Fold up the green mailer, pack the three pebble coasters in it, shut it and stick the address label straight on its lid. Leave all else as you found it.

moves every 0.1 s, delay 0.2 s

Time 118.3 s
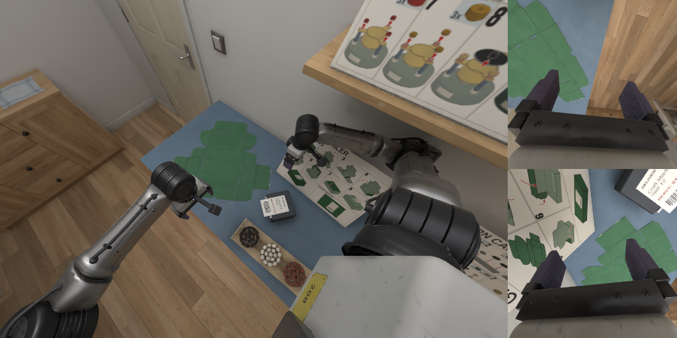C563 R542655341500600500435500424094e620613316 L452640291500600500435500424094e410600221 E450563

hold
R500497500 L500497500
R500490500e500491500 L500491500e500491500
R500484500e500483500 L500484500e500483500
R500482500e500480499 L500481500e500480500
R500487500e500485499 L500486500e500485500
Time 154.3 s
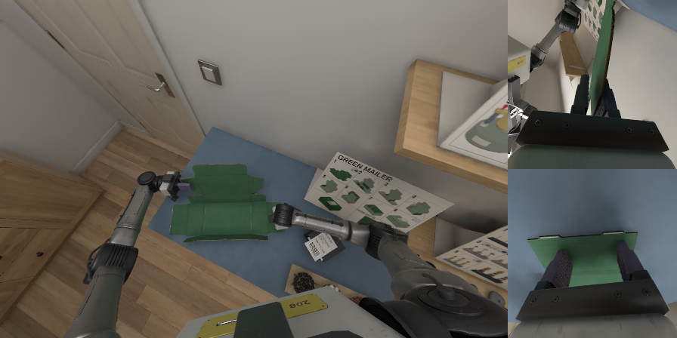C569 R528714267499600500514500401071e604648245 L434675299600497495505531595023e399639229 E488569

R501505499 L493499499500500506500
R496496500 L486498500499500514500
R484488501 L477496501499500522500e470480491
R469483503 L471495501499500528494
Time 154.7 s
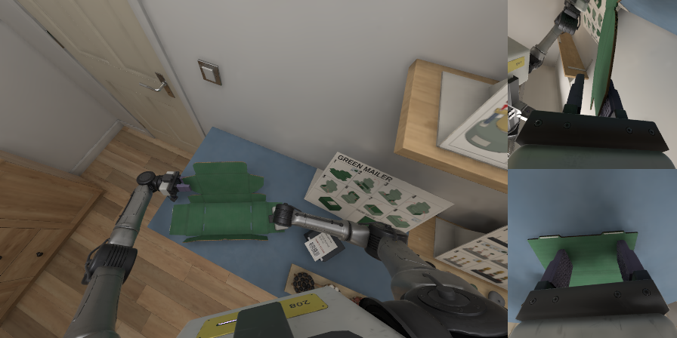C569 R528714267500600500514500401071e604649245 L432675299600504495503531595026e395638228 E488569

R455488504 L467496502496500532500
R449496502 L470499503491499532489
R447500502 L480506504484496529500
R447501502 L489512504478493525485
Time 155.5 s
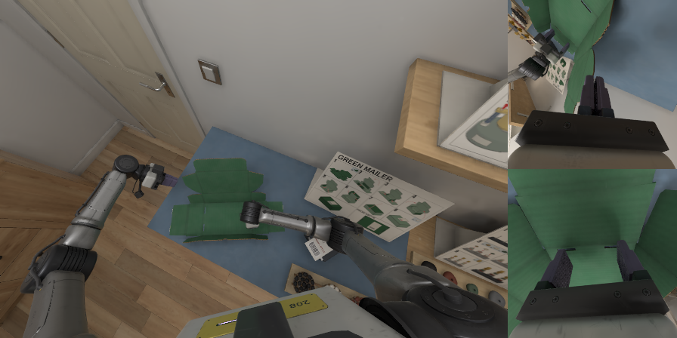C569 R492709269500600500514500401071e570656250 L416678302570569483465554576000e382622233 E488569

R497513500 L506536500479493517500
R501510499 L513547499486495512500e532511526
R502508498 L518551496493498506500
R502508499 L519546495
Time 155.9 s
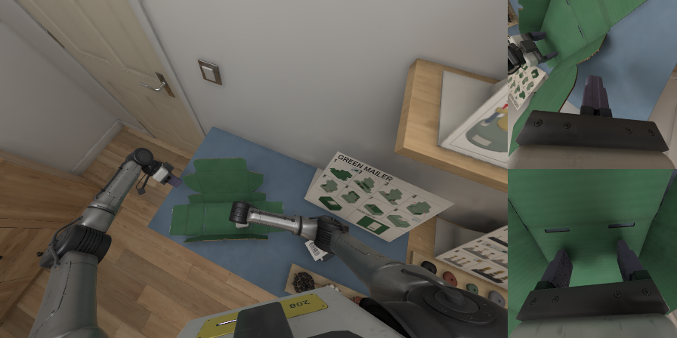C569 R486713269500600500514500401071e565656250 L417691302554577465442564551000e393624245 E488569

R503511499 L517537493500500501500
R504513498 L513526494
R504514498 L506514497
hold
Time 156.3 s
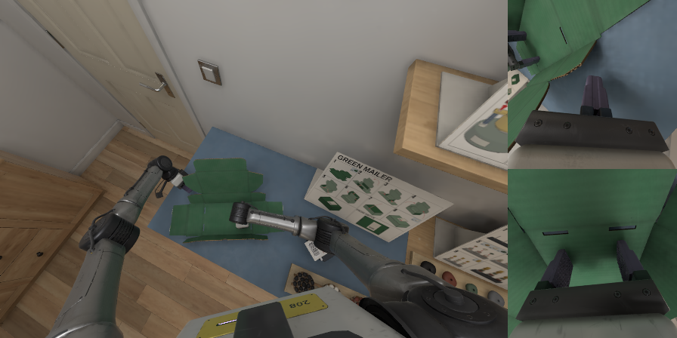C569 R486714269499600500515500401070e565657250 L424708300551577462439564547000e403630248 E488569

hold
hold
hold
L500500499
hold
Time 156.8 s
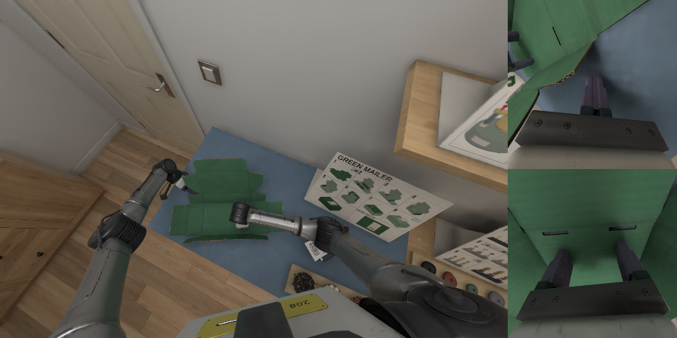C569 R486714269499600500515500401070e565657250 L425711300551577463439563548000e404631248 E488569

L500500498
hold
hold
hold
L500500491499500500500
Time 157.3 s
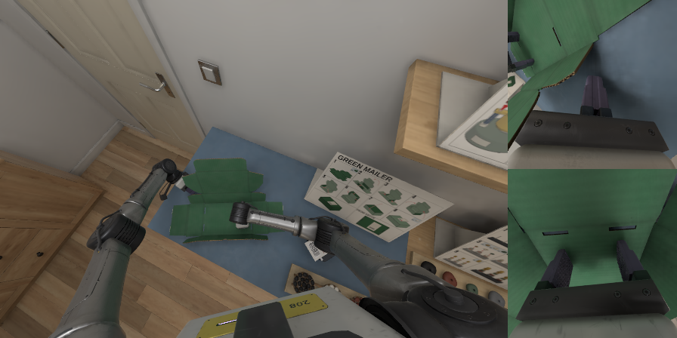C569 R486714269499600500515500401070e565657250 L425711300551578463439563548000e404631248 E488569

L499500484499501500500
L497500478502501499500
L497499479506502497500
L497500477509503496500
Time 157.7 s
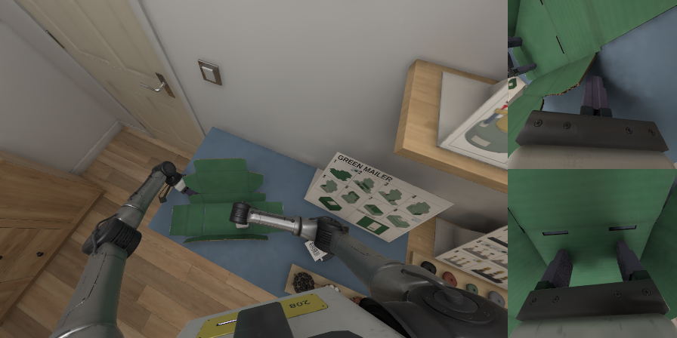C569 R486714269499600500515500401070e565657250 L425710295551578463440563549000e399632242 E488569

L501499477511504496500
L504499475513505496500e474497466
L506499476516506496500
L507499478520508495500
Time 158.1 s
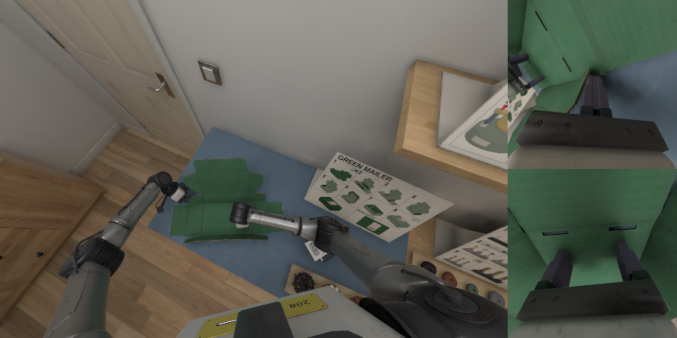C569 R486714269499600500515500401070e565657250 L425710285553580472446557562000e389632228 E488569

L509498480524510495500
L510499482525512497500
L512500484525514499500
L514501487524516502500
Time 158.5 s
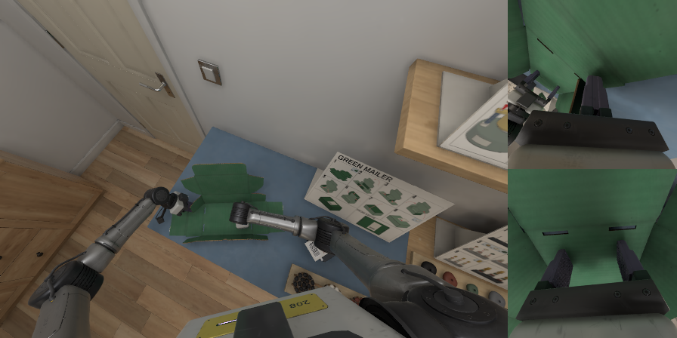C569 R486714269499600500515500401070e565657250 L428709277555583492459536584000e381630214 E488569

L515502489523517506500
L517501492522517509500
L518499495521516511500
L519498497520513514500
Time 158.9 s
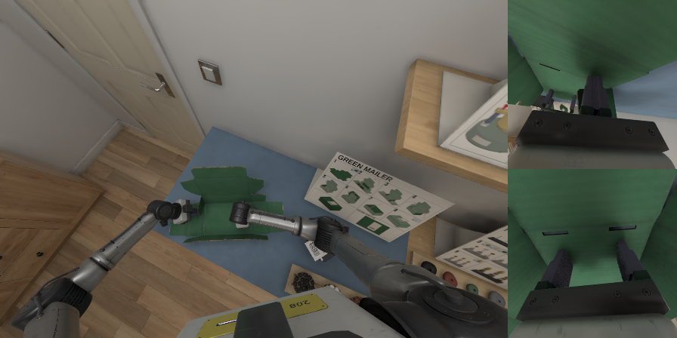C569 R486714269499600500515500401070e565657250 L434709273548587508480502598000e379629206 E488569

L519498500520509516500
L521500503517504516500
L521502506513499515500
L520504510509495514500
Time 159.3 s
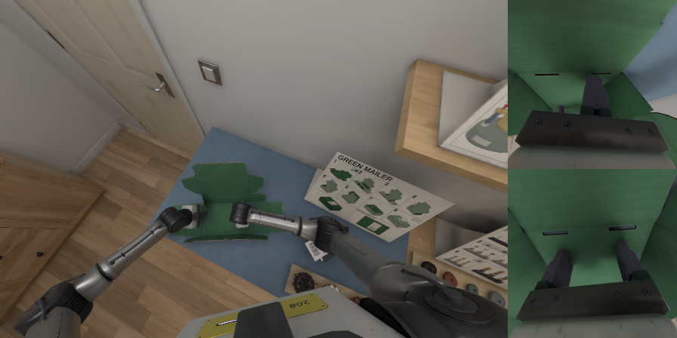C569 R486714269499600500515500401070e565657250 L442709273531591527497472596000e381633203 E488569

L518505512507494513500
L513505513505495510500
L509505511504497507500
L506504510502498504500
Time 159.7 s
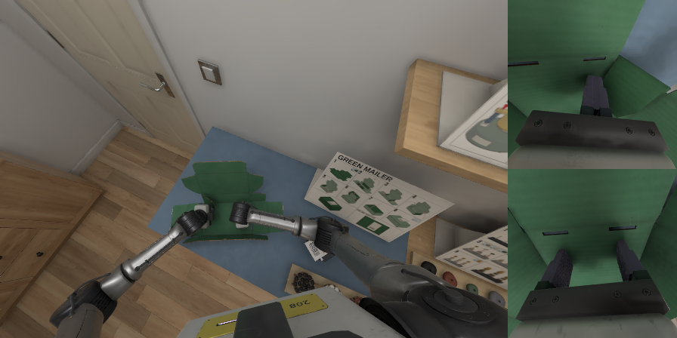C569 R486714269499600500515500401070e565657250 L450710278512591539497461592000e391642203 E488569

L505503510
L503502507
hold
hold
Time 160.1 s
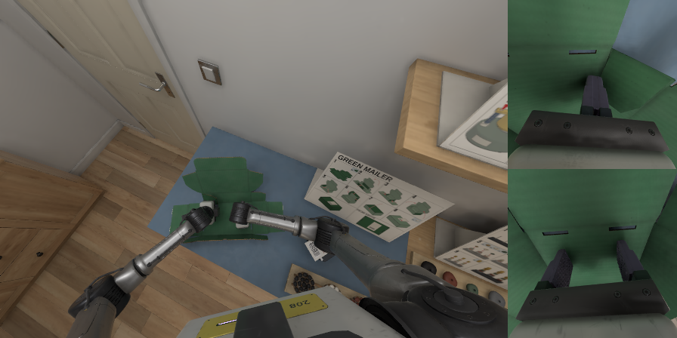C569 R486714269499600500515500401070e565657250 L452711283508591541496459591000e395644206 E488569

hold
L500496490495500502500
L500490479488499504500
L498482469482498506500
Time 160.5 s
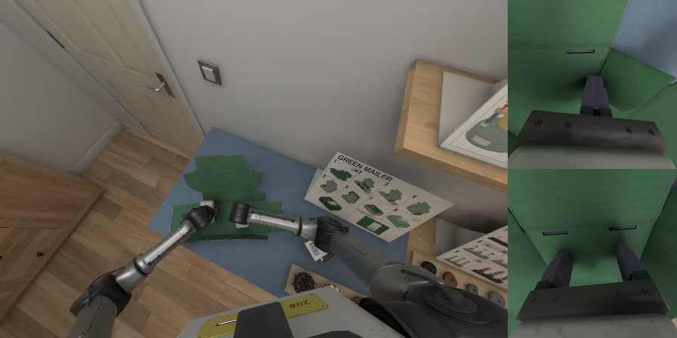C569 R486714269499600500515500401070e565657250 L452711281507592538497462592000e395644206 E488569

L496475464480498506500
L490466465486498503500
L483462469494497499500
L476470465501493494500
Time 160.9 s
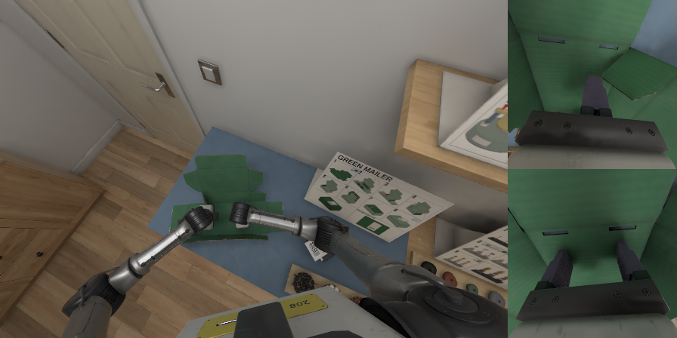C569 R486714269499600500515500401070e565657250 L450700268500599516496484599000e391641206 E488569

L473483459505489489500
L471492454506487485500
L471495454507486484500
L471498455508486484500
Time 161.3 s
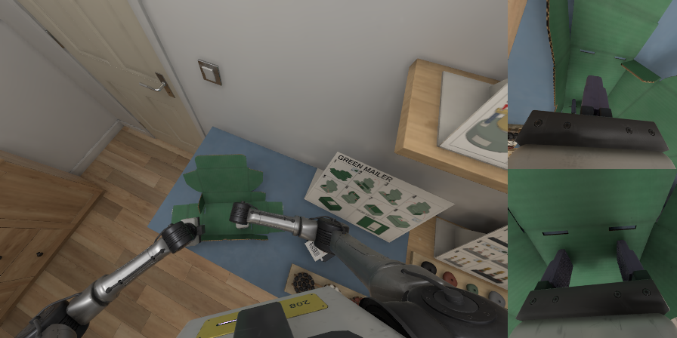C569 R486714269499600500515500401070e565657250 L439691252511597522480480596000e376627188 E488569

L474503458507487485500
L481520471505490488500
L490537485503494492500
L497542498502497497500
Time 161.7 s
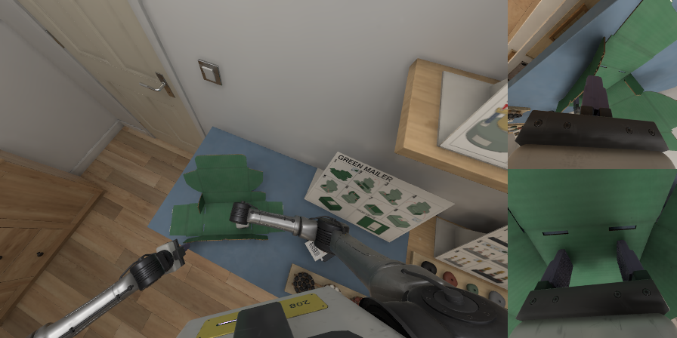C569 R486714269499600500515500401070e566656250 L429694236525590535459478588000e367608172 E488569

L499536504
L499522511500500500500
L497509516
L494502519497500500500
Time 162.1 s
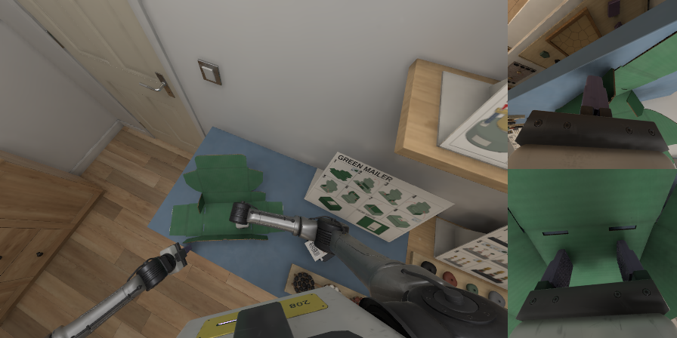C569 R486714269499600500515500401070e565657250 L428709237527589537456478587000e372617172 E488569

L494501519494500500500
L495501522493499499500
L498501523492500499500
L503501523492503500500
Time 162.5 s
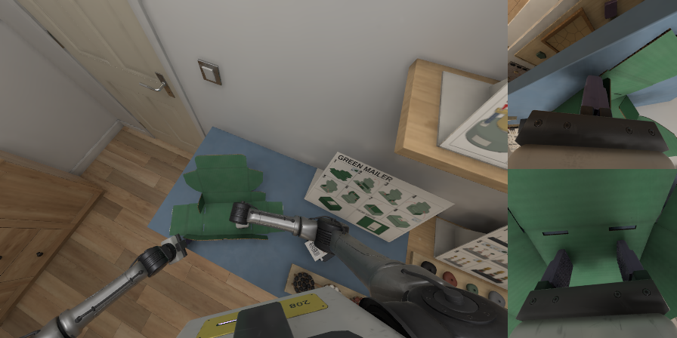C569 R486714269499600500515500401070e565657250 L425709246528591531455483588000e371619181 E488569

L507501524492507501500
L512501522493513504500
L516499520493518507500
L519497515493521511500
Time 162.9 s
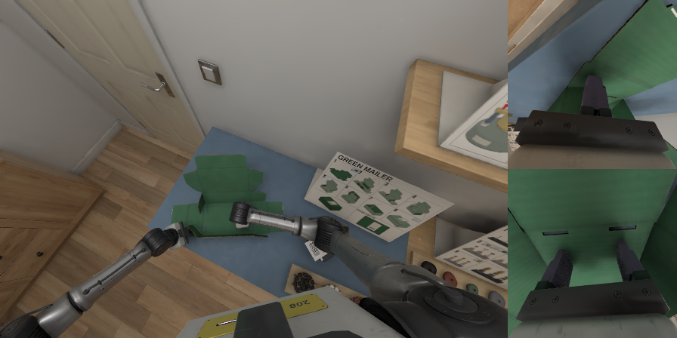C569 R486714269499600500515500401070e565657250 L428710256528594518465493593000e372623193 E488569

L521495512494521514500
L524495507495516517500
L525497504496509519500
L525499499497504514500
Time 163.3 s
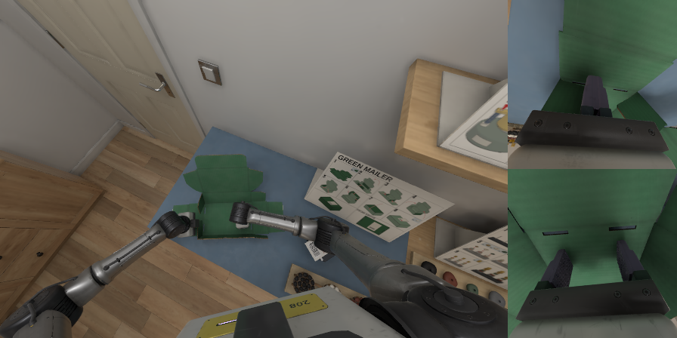C569 R486714269500600500515500401070e565657250 L436708262513599503492498600000e379629206 E488569

L525500495498501507500
L523501490
L521501487
L515500486
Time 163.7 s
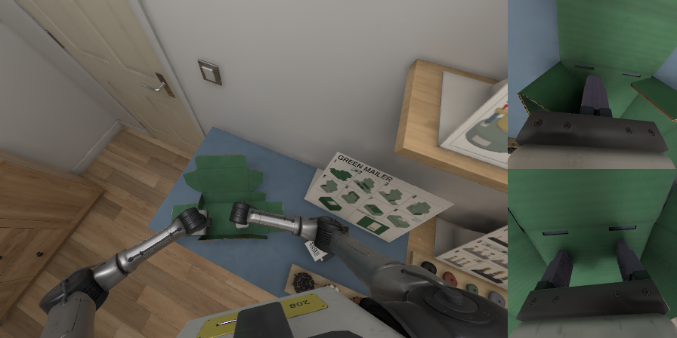C569 R486714269499600500515500401070e565657250 L446708260500600500496500600000e386636211 E488569

L511500487
L509501488
L507501489
L504500499
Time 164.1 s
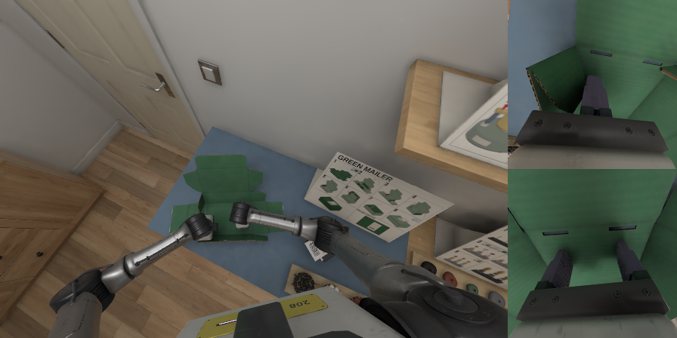C569 R486714269499600500515500401070e565657250 L451708255500600500496500600000e388638209 E488569

L500499510
L499499519
L498500522
L498500521
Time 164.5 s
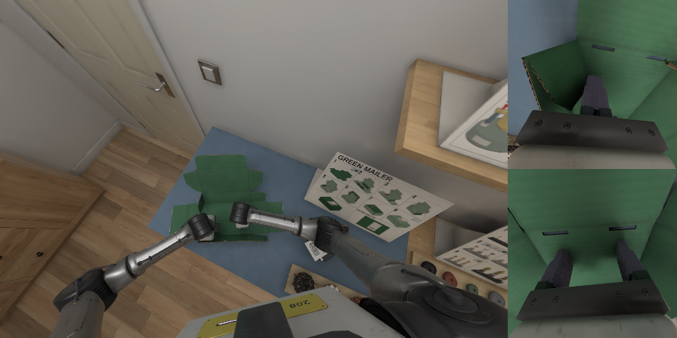C569 R486714269499600500515500401070e565657250 L452707259500600500496500600000e389639212 E488569

L498499517
L499499509
hold
hold
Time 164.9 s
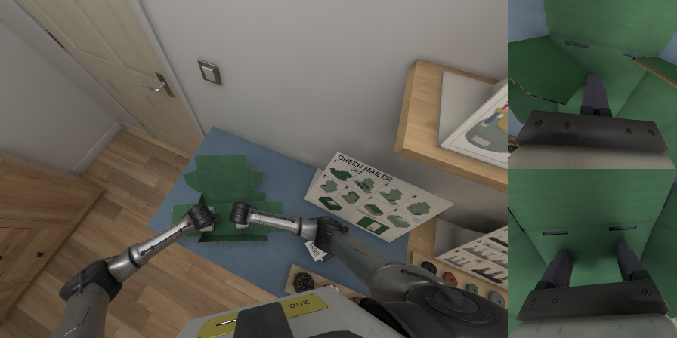C569 R486714269499600500515500401070e565657250 L451707266500600500496500600000e391639216 E488569

hold
hold
L500492498
L500481499
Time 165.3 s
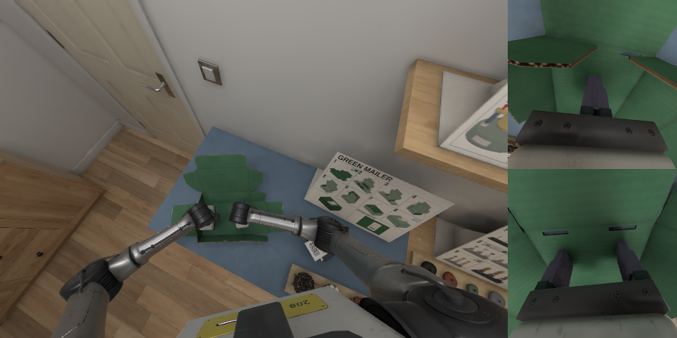C569 R486714269499600500515500401070e565657250 L451707266500600500496500600000e391639216 E488569

L498469500
L494463499500497500500
L482469498500486500500
L470480497500475500500
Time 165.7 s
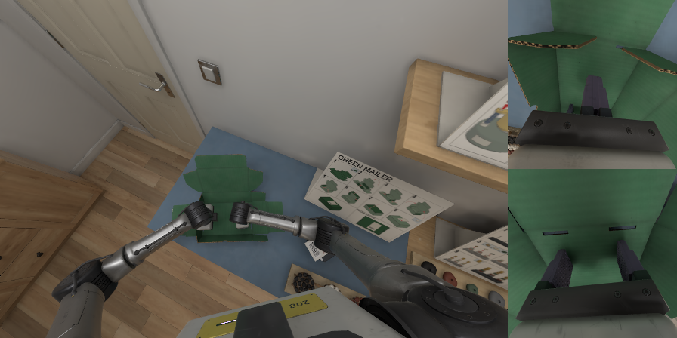C569 R486714269499600500515500401070e565657250 L450695266500600500494500600000e387635216 E488569

L463490496500469500500
L461497496500468500500
L460501497500467500500
L461501498500467500500
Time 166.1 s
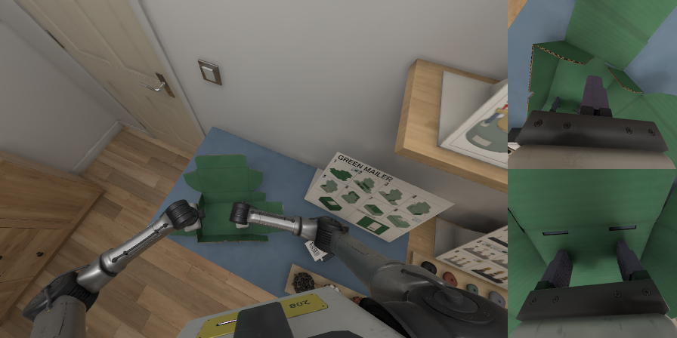C569 R486714269499600500515500401070e565657250 L436690265500600500455500589000e379630208 E488569

L461502498500468500500
L461503499500468500500
L461505500500468500500
L461506501500468500500
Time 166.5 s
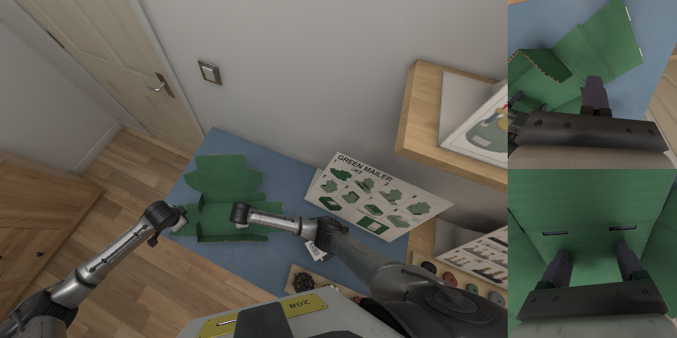C569 R486714269499600500515500401070e565657250 L420690264500600500419500559000e374624199 E488569

L461508501500468500500
L462511502500469500500
L468520502500473501500
L475529501500480501500
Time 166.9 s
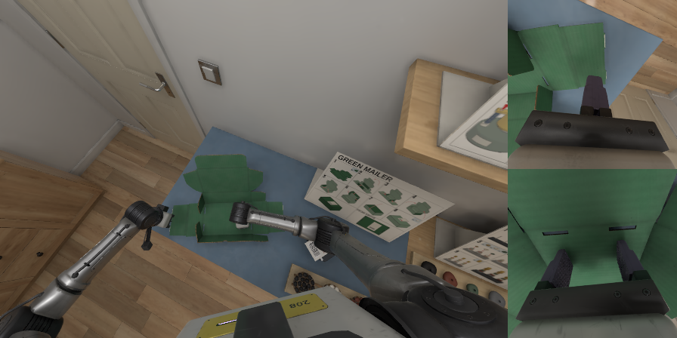C569 R486714269499600500515500401070e565657250 L403694265500600500401500516000e372622194 E488569

L487529500500489500500
L495523499500496500500
L500513499
hold
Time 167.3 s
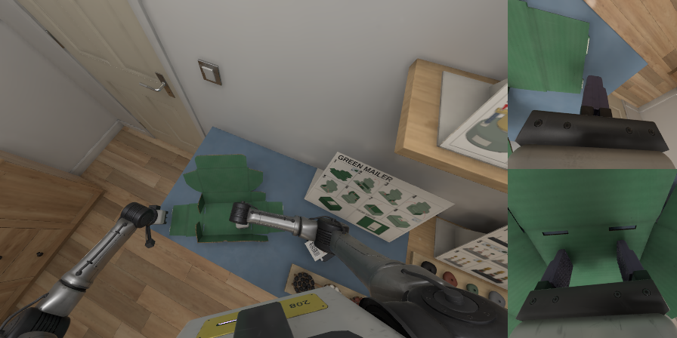C569 R486714269499600500515500401070e565657250 L396705266500600500400500496000e375626194 E488569

hold
L500500499
L500502499
L500509499
L501516499
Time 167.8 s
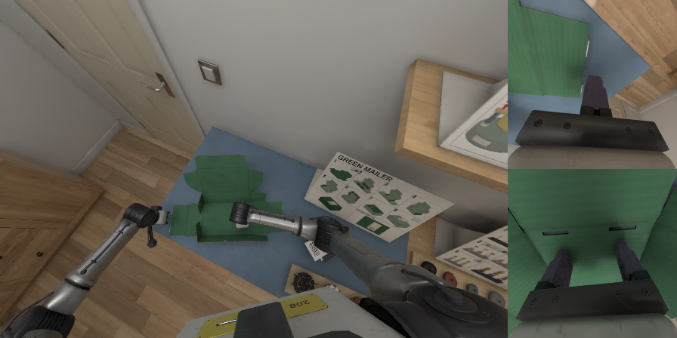C569 R486714269499600500515500401070e565657250 L396706266500600500400500496000e375626194 E488569

L500518499
L500515499
L500511499
L501508499
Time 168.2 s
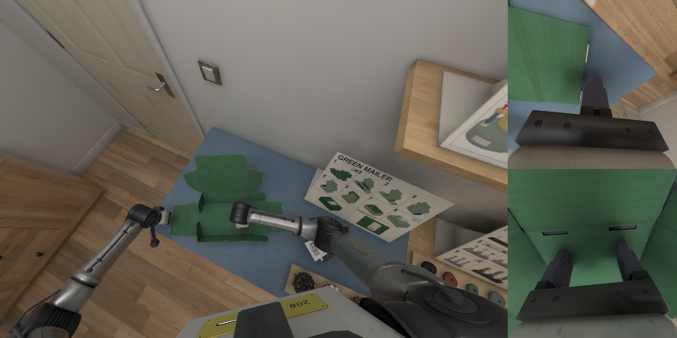C569 R486714269499600500515500401070e565657250 L396712266500600500400500496000e378629195 E488569

R503514498 L503504500
L505501499
R502514498 L508500499
L507500499
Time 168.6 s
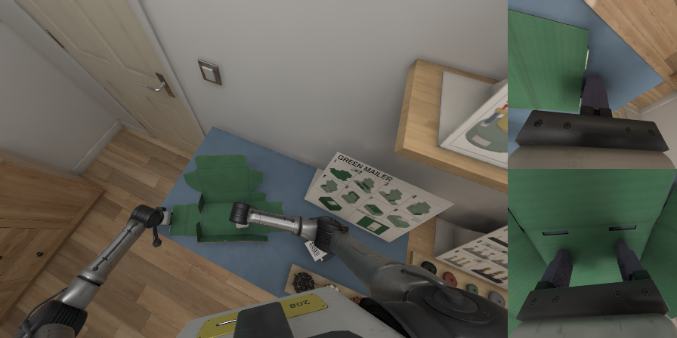C569 R486714269500600500515500401070e565657250 L397714266500600500400500497000e379631195 E488569

hold
hold
L506498500500500498500
L508496500
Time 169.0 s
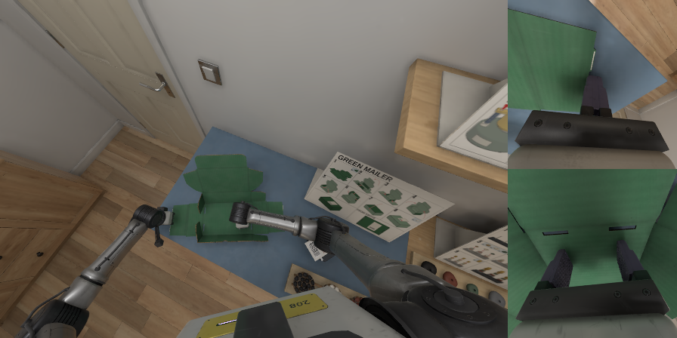C569 R486714269500600500515500401070e565657250 L398714266499600500400499496000e379631195 E488569

L510495500500500497500
L511494500500500496500
L512492500500500495500
L513490500500500493500
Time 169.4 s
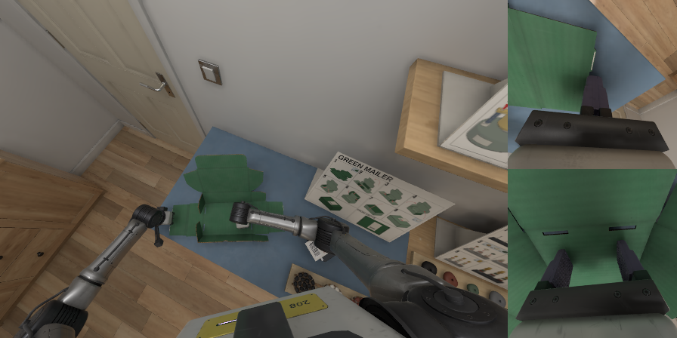C569 R486714269500600500515500401070e566657250 L399712266500600500400500496000e378630195 E488569

L514489500500500492500
R501514497 L515488500500501492500
L517488500500501492500
L518488500500500491500
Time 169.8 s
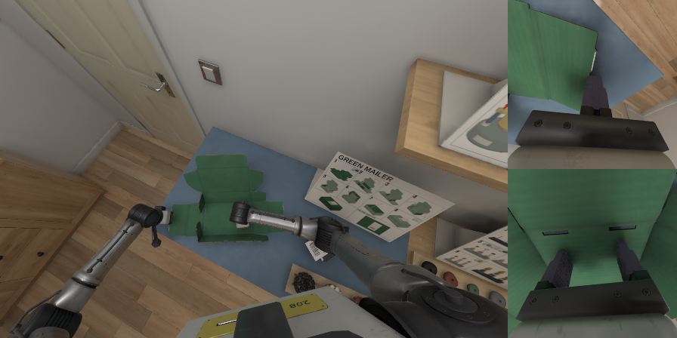C569 R486714269500600500515500401070e566657250 L400707266506600500400506496000e376628194 E488569

L519489500501500491500
L517492500501500492500
R502514497 L508502500
L497512499500500499500
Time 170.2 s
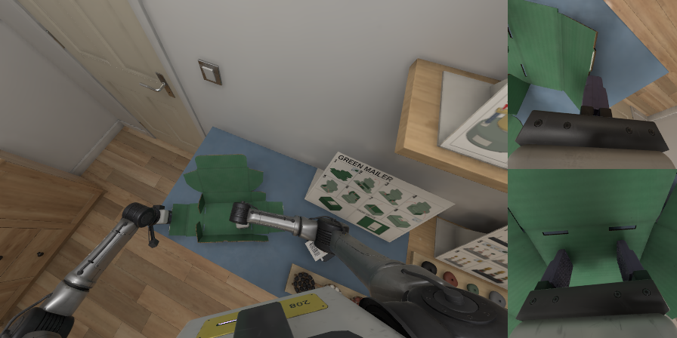C569 R486714269500600500515500401070e565657250 L405701266515599501401515496000e375626193 E488569

R503514497 L490516499500500499500
L488516499500500496500
L488517499500500493500
L488517499501500492500
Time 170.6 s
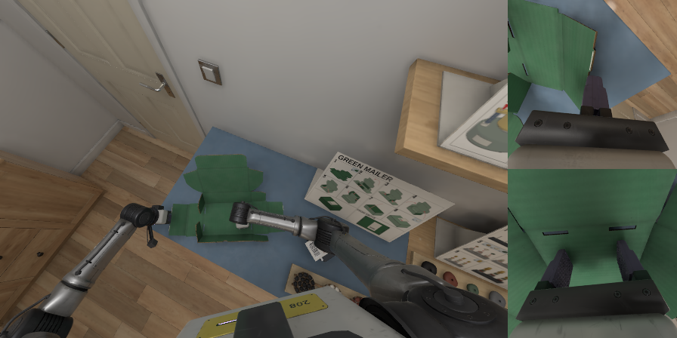C569 R486714269500600500515500401070e565657250 L401705266518598500402518497000e375626193 E488569

L494516499500500494500
L501514498500500496500
L508505499500500497500
L509494498500500497510
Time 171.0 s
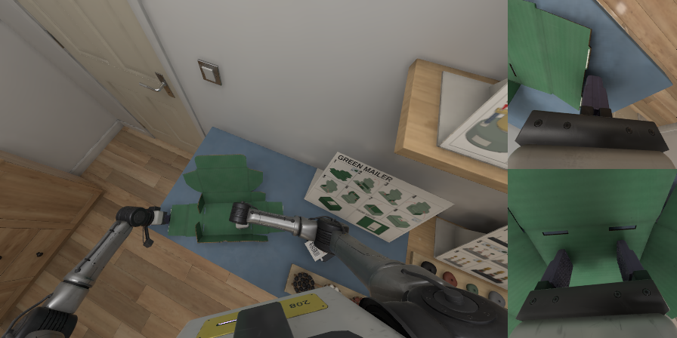C569 R486714269500600500515500401070e565657250 L398711266527596501404527497000e377629194 E488569

L509485499500500496509
L510482499500500494518e493491498
L510479499500500493500
L511478499500500492532
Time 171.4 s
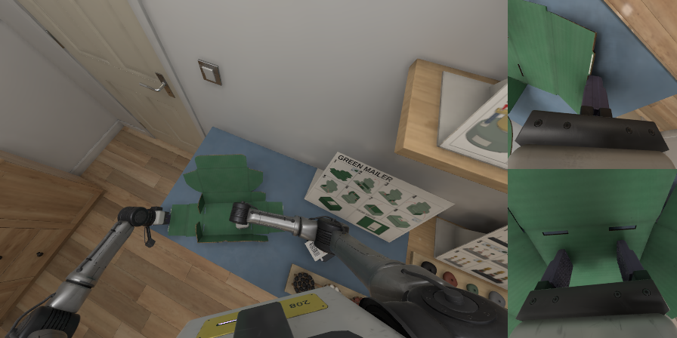C569 R486714269500600500515500401070e565657250 L402708266532595501405532497000e376627193 E488569

L514478499500500491500
L515480499500500491538
L516483499500500491500
L517487499500500491532
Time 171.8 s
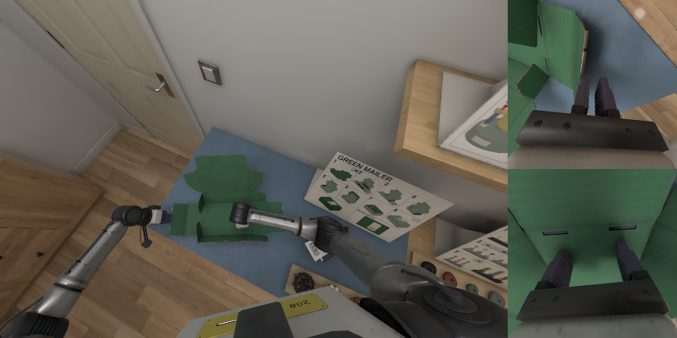C569 R486714269500600500515500401070e565657250 L406699266543590502410543497022e373624192 E488569

L518491500500500491500
L520494500500500491520
L525497500501500490500
L529499500501500489500
